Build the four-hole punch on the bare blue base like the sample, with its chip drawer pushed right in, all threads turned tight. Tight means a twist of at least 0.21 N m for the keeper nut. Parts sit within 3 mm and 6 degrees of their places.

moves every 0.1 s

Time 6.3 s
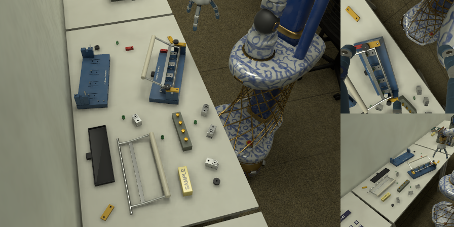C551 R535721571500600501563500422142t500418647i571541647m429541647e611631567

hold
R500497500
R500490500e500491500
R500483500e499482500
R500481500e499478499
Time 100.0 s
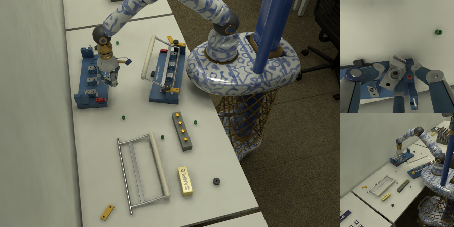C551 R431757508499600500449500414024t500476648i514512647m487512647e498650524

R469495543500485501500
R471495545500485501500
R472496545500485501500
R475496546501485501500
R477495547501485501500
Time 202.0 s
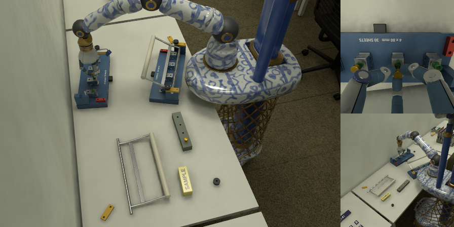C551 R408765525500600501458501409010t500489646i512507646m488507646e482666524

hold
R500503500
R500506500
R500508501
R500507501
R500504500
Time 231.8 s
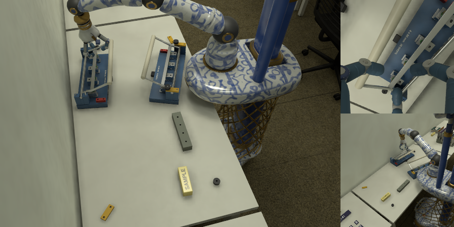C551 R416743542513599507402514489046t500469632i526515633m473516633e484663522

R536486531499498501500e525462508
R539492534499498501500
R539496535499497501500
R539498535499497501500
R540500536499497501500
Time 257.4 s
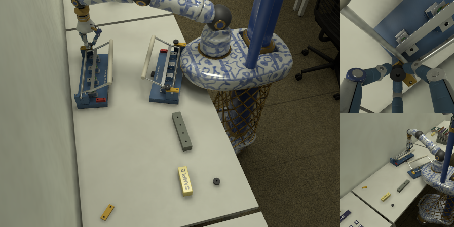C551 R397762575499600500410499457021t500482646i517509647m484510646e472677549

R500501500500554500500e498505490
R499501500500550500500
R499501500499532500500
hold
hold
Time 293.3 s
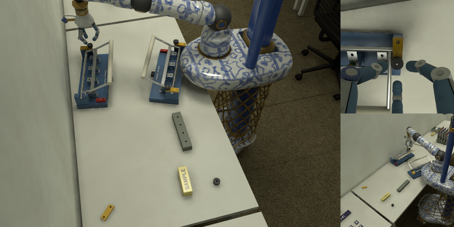C551 R397753575499600500540500592036t500474646i522512647m478513647e471680541

hold
hold
R500491500
R500484500
R501488500
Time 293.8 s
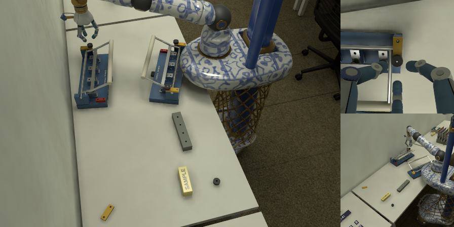C551 R397749575499600500540500592036t500474646i522512647m478513647e472679542

hold
hold
R500500500
hold
B500505500
B501513500
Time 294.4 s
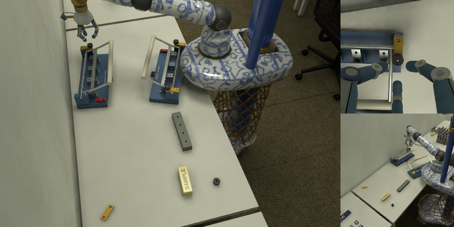C551 R398749574499600500540500592036t500474646i522512647m478513647e472678541

B502522500
B503530500
B504537500
R500499499 B504543501
B504549501
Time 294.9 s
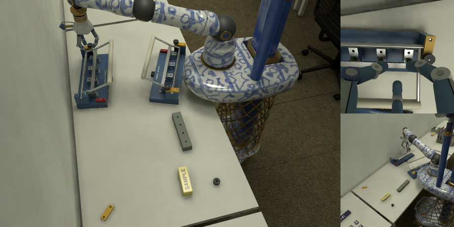C551 R400749553499600500540500592036t500474646i522512647m478513647e475678523

B505553500
B505556500
B505557500
B505557501
B505555501
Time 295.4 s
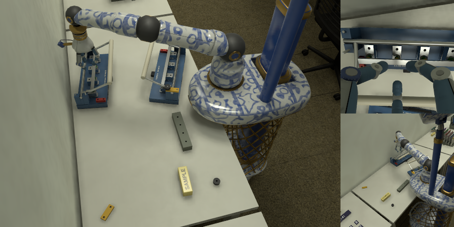C551 R406749522499600500540500592036t500474646i522512647m478513647e480678492

B505553500
B505547500
B504542500
B503536500
B502528500
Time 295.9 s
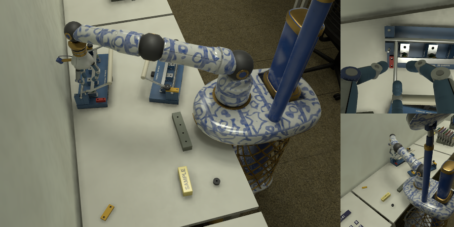C551 R409749498499600500540500592036t500474646i522512647m478513647e484678467

B502520501
B501511500
hold
hold
hold
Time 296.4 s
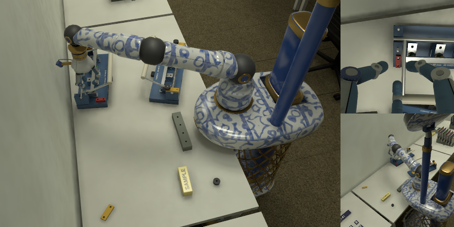C551 R410749495499600500540500592036t500474646i522512647m478513647e485678462

hold
Ri500501500
Rt500493503i506504502m494503502
Rt500477506i521512505m479512505
Rt500458504i536521503m464521503
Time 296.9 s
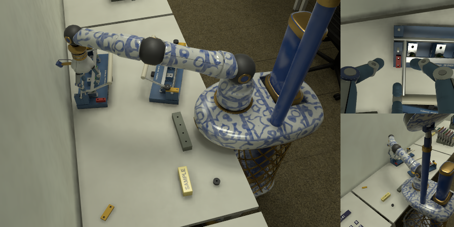C551 R410749495499600500540500592064t500459651i534520651m466520651e485678462

Rt500454497i540523498m460523498
Rt500469495i531518495m470518495
Rt500482495i517510495m483510495
hold
hold
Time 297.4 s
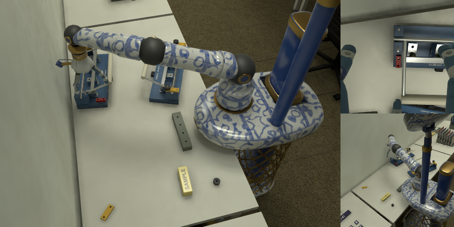C551 R410749495499600500540500592142t500417647i571541647m430541647e485678462

hold
R504496485500495500500t500505500i498499500m502499500
R508494469500489500500t500512500i493496500m507496500
R510498459500486500500t500513500i489494500m510494500
R511505455500485500500t500510500i490494500m510494500
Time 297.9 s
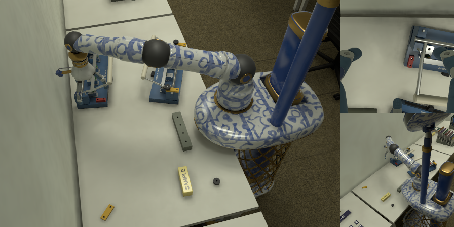C551 R413748483499600500527500596131t500428647i564537647m436537647e488673453

R511509453500484500500t500507500i490494500m510494500
R511511453500484500500t500506500i490494500m510494500
R512512453500484500500t500505500i490494500m510494500e513496470
R512512453500484500500t500505500i490494500m510494500
R512512452500484500500t500506500i490494500m510494500
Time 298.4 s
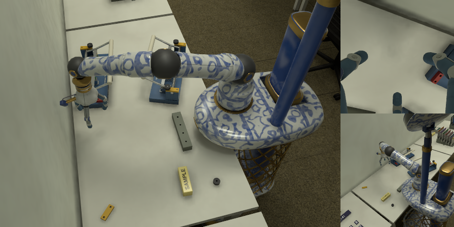C551 R419755454499600500492500600098t500438647i547527647m452528647e495669436

R511512453500484500500t500508500i490494500m510494500
R511512453500484500500t500509500i490494497m510494497
R512512453499485500500t500509500i490494493m510494493
R512512453499484500500t500509500i490494489m510494489
R512512453500484500500t500508500i491495489m509495489e511507479
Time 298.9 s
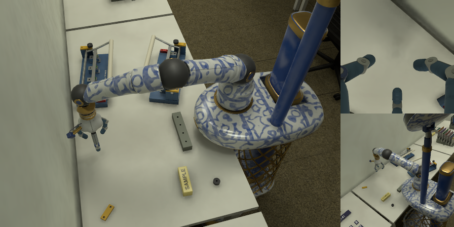C551 R426762428499600499462500593064t500452647i531518638m469518638e502669425

R511512453500484500500t500511494i496498494m504498494
R511512453500484500500t500512489i497498496m503498496
R511512453499484501500t500512487
R512512453499484501500t500509495i496498497m504498497
R512512453500484500500t500508501i489494494m511494494
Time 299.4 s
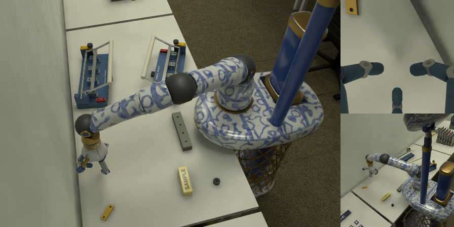C551 R431768404498600499438500578046t500468635i527515632m473515632e507674415

R511512453500484500500t500497503i500501500m499500500
R511512452499484500500t500499496i503502502m497502502
R512512453499484501500t500498496
R511513457499485501500t500501497e505522487
R510514460499486500500t500501498
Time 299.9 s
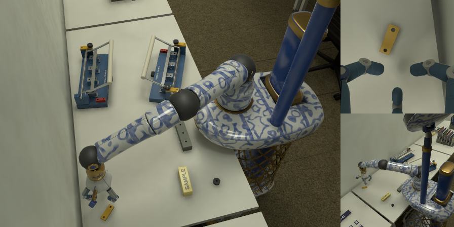C551 R438775378498600498417499556046t500468634i526515633m474515633e510685408

R507516468500489500500t500501499
R505516477499492501500
R503510488
R501502496499499500500
R500500501
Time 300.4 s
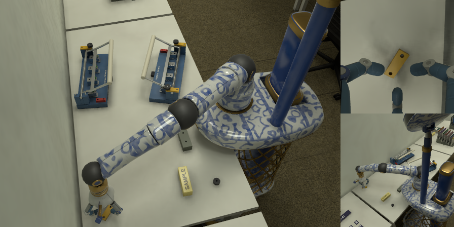C551 R440781367498600498411499545046t500469633i526516633m473516633e509693406

hold
hold
R498509500500501501500
R497518500
R498519500500501500500
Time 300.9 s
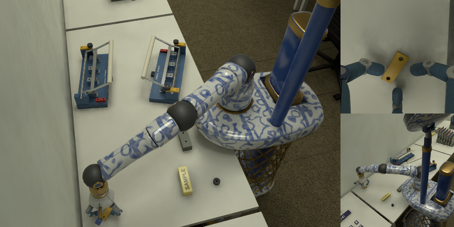C551 R439787367498600498411499546046t500469633i526516633m473516633e508696406

R499514500
R500507500
hold
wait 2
Rt500503500i496497500m503497501
hold
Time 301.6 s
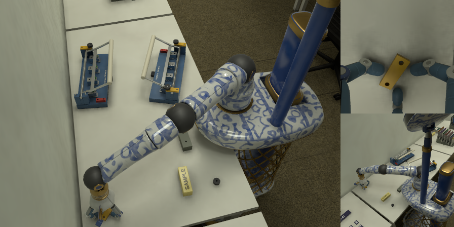C551 R439789367498600498411499546044t500470633i526515633m474515632e507699407

Ri496497500m504497501
Rt500505500i495497500m504498501
Rt500505500m504498500
Ri495498500m504498500
Rt500499500i495498500m504498500
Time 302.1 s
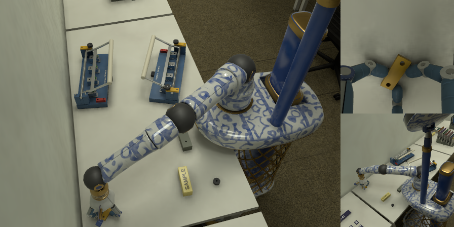C551 R439789367498600498411499546031t500476633i520511633m480512632e508699407

Rt500498500i500500499
Ri501500500m504497501
Rt500501500i500499499m499500500
Rt500503499i496497498m501499499
Rt500506498i493495497m503498498
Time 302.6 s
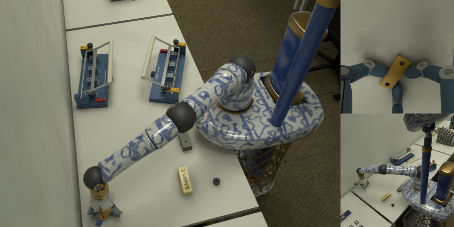C551 R439789367498600498411499546028t500475632i518511632m483510632e507699407

R499498500i493496497m505497497
R499493500t500506498i495496498m505496497
R500488500
R501484500i496495497m503496498
R500486500
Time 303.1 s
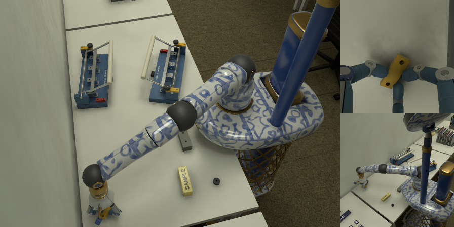C551 R439785367498600498411499546022t500476633i513510631m486510631e508696407

R500493501
hold
hold
B500499500
B500493500
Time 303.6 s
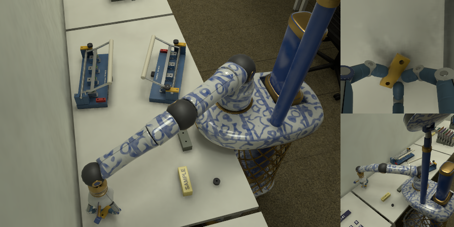C551 R439783367498600498411499546021t500476633i511510631m487510630e508695407

B499481500
B499467500
B499456500
B499450500
B499447500
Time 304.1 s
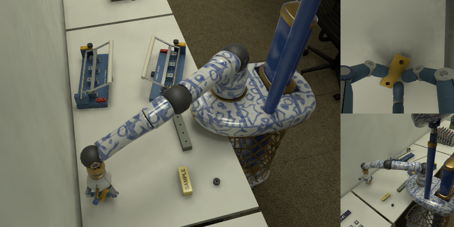C551 R435783386498600498411499546021t500476633i511510631m487510630e504695425

B499449501
B499453501
B499462500
B499474500
B500487500
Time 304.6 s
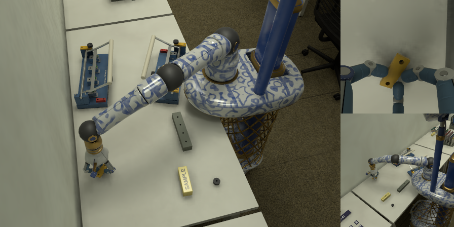C551 R430783409498600497411499546021t500476633i511510631m487510630e499695448

hold
hold
hold
hold
hold
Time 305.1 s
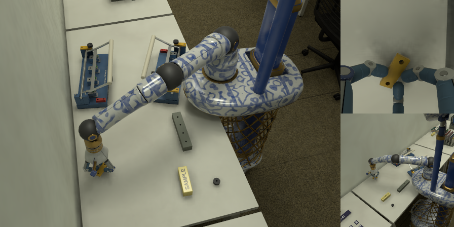C551 R429783409498600498411499546021t500476633i511510631m487510630e498695448

hold
R492493519500486500500
R485486539499472500500
R482484547498467500500
R482484545499467501500
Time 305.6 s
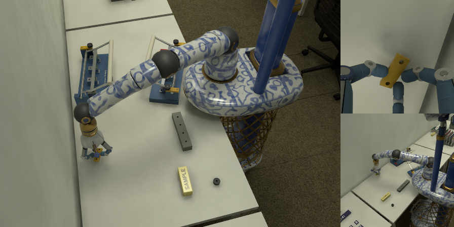C551 R423778425499600495400499508021t500476633i511510631m487510630e495686454

R482484544499467501500
R483484545499467501500
R482484546499467501500
R482484545499466501500
R482485544499467502500
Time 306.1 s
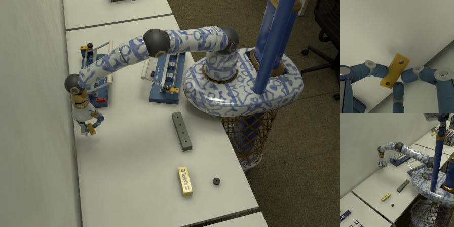C551 R413769450501600493416496446021t500476633i511510631m487510630e487676469

R482485544498467502500e488494527
R482484545498467502500
R482485545498467502500
R482486545498467502500
R483488544498468503500
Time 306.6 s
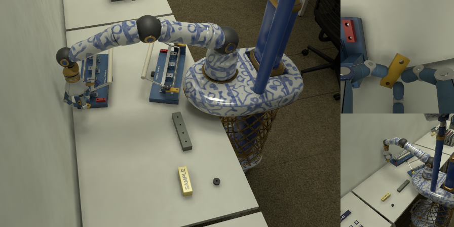C551 R404761475503599489464491407021t500476633i511509631m487510630e480674486

R484491542498469503500
R485494539498471503500
R488500530498477502500
R491505522499483502500
R495505512500491501500
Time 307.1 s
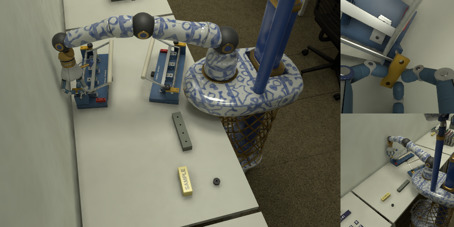C551 R397761492504599488507487401021t500476633i511509631m487510630e474681500

hold
R500500500
hold
hold
R501501499501501499500
R501503499502501498500
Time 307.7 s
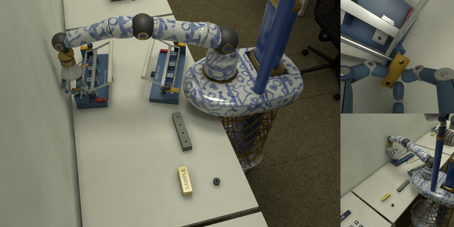C551 R397761492505599488507488401021t500476633i511509631m487510630e474682501

R501504500502501498500
R500504500502501498500
R500504500501500499500
R500504500
hold
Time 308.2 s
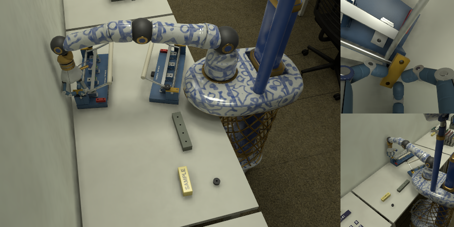C551 R397764492507599491506490401021t500476633i511510631m487510630e473687500

hold
hold
R500504500
R500508500
R500508500
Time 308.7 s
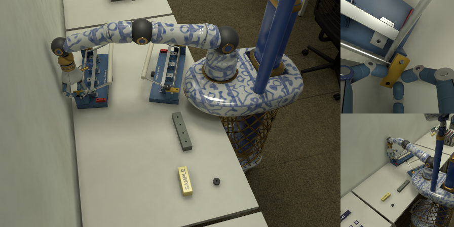C551 R397766492507599491506490401021t500476633i511510631m487510630e473688500

R500506500
R500506500
R500505500
R500502500
hold
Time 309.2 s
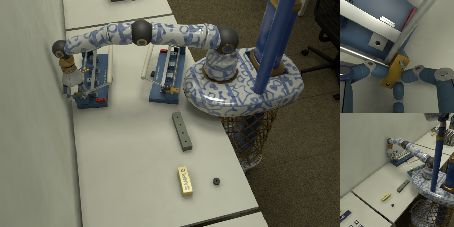C551 R397768492507599491506490401020t500476633i511510630m488510630e472689500

hold
Ri500497499m500497499
R501501500t500503499i504499501m497499501
Rt500501499i509502502m493502502
Rt500499500i510503503m491502503
Ri509502502m491502503
Rm493501502
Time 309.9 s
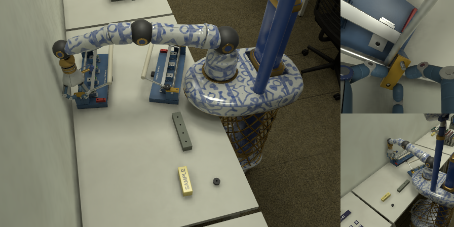C551 R398769492507599491506490401030t500475632i520512633m482512632e472688500

Ri502500500m493501501
hold
Rt500500501
R500500500m494502501
Rm493502501
